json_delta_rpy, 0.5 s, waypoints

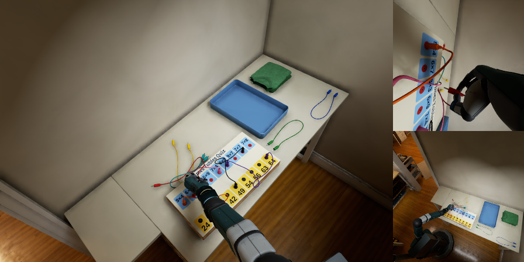R 12 -600 132, -55 -57 -61, 66 -74 10, 1, tips 17 35 106, 19 56 108, 6 45 63. Base. Camera 185 -127 1098, -23 -57 -79, -88 46 -8

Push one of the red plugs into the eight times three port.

{"arm": {"position": {"x": -11.1, "y": 6.9, "z": -30.4}, "rotation": {"roll": -0.2, "pitch": 7.5, "yaw": 2.5}, "grip": 0.00, "thumb": {"thumb_x": 1.0, "thumb_y": 7.0, "thumb_z": -4.0}, "index": {"index_x": 1.5, "index_y": -8.0, "index_z": -5.0}, "middle": {"middle_x": 0.0, "middle_y": 1.0, "middle_z": -1.0}}, "base": {"forward": 0.1, "left": 0.0, "turn_left": 0.0}}
